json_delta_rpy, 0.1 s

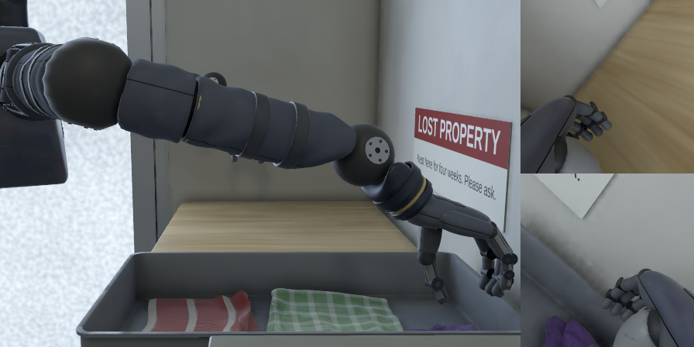R 495 -681 102, 18 -10 -98, 92 -34 20, 44, tips 16 16 124, 21 75 125, 4 75 125, -12 74 122, -28 77 109. L 656 233 152, 0 0 -100, -69 73 0, 60, tips 15 -9 124, 21 -84 125, 4 -84 125, -12 -84 122, -28 -86 110. Base. Camera -65 -1179 355, 47 87 -15, 88 -47 0

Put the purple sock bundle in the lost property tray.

{"right": {"position": {"x": -3.7, "y": 4.1, "z": 19.3}, "grip": 0.43, "thumb": {"thumb_x": -0.9, "thumb_y": 0.9, "thumb_z": 0.7}}}
